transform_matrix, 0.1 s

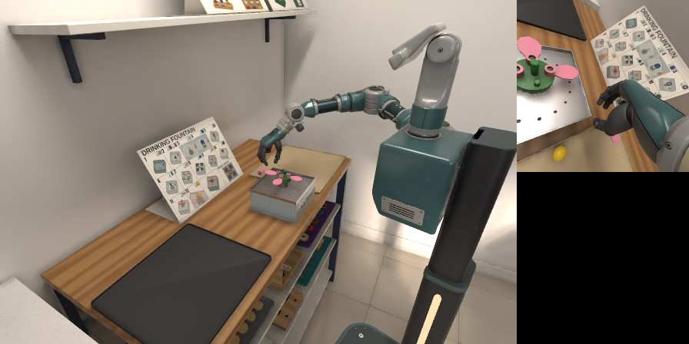R 603 -48 1006, 2 1 -100, 52 85 2, 26, tips 15 26 124, 24 67 125, 6 67 125, -10 41 66, -22 39 60. Base. Camera -127 785 1565, 61 -63 -48, -73 -68 -3
matrix: -0.852 0.523 0.017 0.603 0.523 0.852 0.008 -0.048 -0.011 0.015 -1.000 1.006; gripper: 0.026; thumb: 0.015 0.026 0.124; index: 0.024 0.067 0.125; middle: 0.006 0.067 0.125; ring: -0.010 0.041 0.066; little: -0.022 0.039 0.060
base: 0.000 0.000 0.000

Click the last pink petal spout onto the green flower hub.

matrix: -0.754 0.656 0.017 0.626 0.656 0.754 0.006 -0.058 -0.009 0.016 -1.000 0.994; thumb: 0.015 0.026 0.125; ring: -0.010 0.041 0.065; little: -0.021 0.039 0.060
